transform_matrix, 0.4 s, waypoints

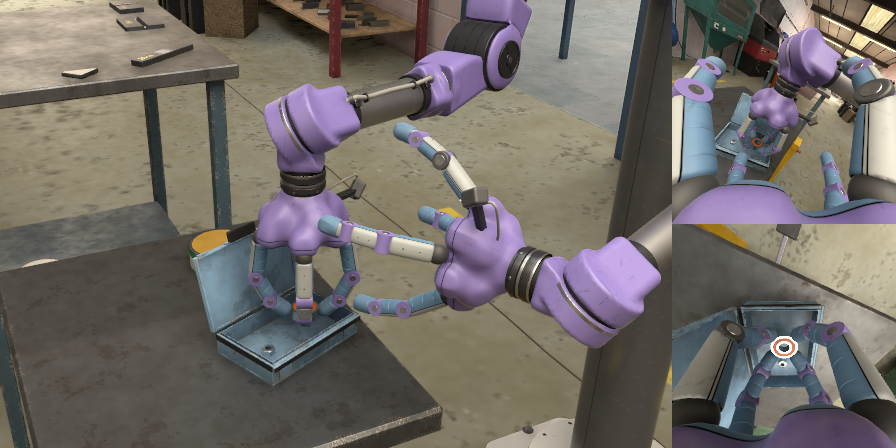R 636 -217 52, 0 0 -100, 68 73 0, 35, tips 0 -28 178, 28 0 178, 0 27 178, -26 0 178. L 620 -87 225, 11 -99 2, -31 -1 95, 195, tips 0 110 179, 110 0 179, 0 -110 178, -110 0 179. Camera 1312 507 683, -64 -62 -45, -70 71 1
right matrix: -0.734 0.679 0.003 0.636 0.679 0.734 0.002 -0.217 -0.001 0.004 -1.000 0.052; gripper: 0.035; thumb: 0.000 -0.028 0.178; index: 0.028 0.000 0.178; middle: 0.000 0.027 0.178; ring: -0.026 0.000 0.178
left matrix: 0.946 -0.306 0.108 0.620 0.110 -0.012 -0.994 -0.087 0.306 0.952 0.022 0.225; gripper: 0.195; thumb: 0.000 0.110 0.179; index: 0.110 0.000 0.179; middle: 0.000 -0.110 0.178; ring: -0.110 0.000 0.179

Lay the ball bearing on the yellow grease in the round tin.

right matrix: -0.728 0.686 0.001 0.634 0.686 0.728 0.002 -0.216 0.001 0.001 -1.000 0.088; gripper: 0.020; thumb: 0.000 -0.020 0.174; index: 0.015 -0.001 0.172; middle: 0.000 0.014 0.172; ring: -0.015 0.000 0.172
